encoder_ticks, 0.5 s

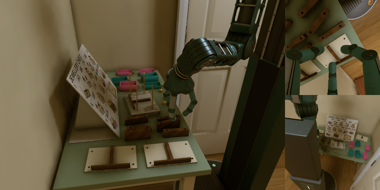R joints -31 -2 106 -41 -109 -90, 347 83 930, 0 0 -100, -33 94 0, 41, tips 0 -29 152, 25 14 152, -25 14 152. Torso joints 838. Base. Camera 591 628 1331, -19 -85 -49, -97 23 -1
1691,2025,3258,1578,813,1022,41,0,-29,152,25,14,152,-25,14,152,838,0,0,2048

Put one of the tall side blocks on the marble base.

1828,1994,3184,1597,890,1091,42,0,-29,152,25,15,152,-25,15,152,838,0,0,2048
